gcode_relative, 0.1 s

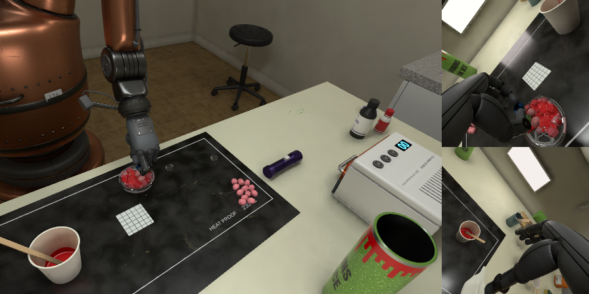R 529 -135 1048, 0 0 -100, 100 0 0, 81, tips 13 -10 103, 18 89 104, 3 90 105, -11 90 102. L 534 122 815, 2 -7 -100, -100 7 -3, 7, tips 14 -25 91, 15 -51 92, 5 -37 54, -9 -36 48. Camera 950 -60 1270, -54 54 -65, 62 77 12

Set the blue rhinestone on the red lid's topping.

T2 G91 G1 X-0.2 Y-2.5 Z-5.8 A0.0 B0.0 C0.0 S0.0
